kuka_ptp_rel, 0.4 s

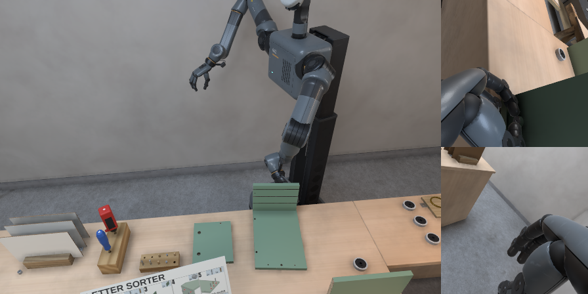R joints 8 133 -50 139 -12 -17 130, 437 -340 298, 13 1 -99, 99 0 13, 37, tips 17 20 124, 26 73 125, 6 73 125, -15 73 121. L joints 53 47 -131 106 42 -97 -55, 298 404 35, 60 77 -22, 74 -43 52, 2, tips 17 -32 108, 25 -55 110, 6 -45 63, -14 -42 56. Torso joints 754. Base. Camera 827 1133 1084, -24 -74 -63, -93 36 -6

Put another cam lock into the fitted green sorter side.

R: PTP_REL {A1 0.17, A2 0.03, A3 -0.21, A4 0.03, A5 -0.15, A6 0.03, A7 0.09}
R: GRIP(36.9)
L: PTP_REL {A1 -0.39, A2 0.08, A3 2.84, A4 -1.07, A5 3.95, A6 -0.17, A7 0.15}
L: GRIP(0.0)
